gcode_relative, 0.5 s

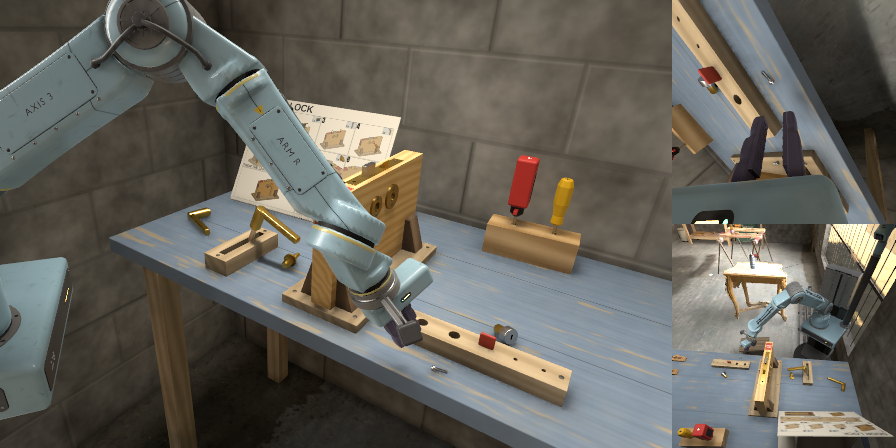R 660 -239 67, 47 -9 -88, -87 -19 -45, 19. Base. Camera 353 -684 486, 36 83 -42, 92 -38 5

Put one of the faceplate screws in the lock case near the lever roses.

G91 G1 X3.9 Y-1.6 Z-1.6 A-13.0 B-1.0 C10.9 S19.2
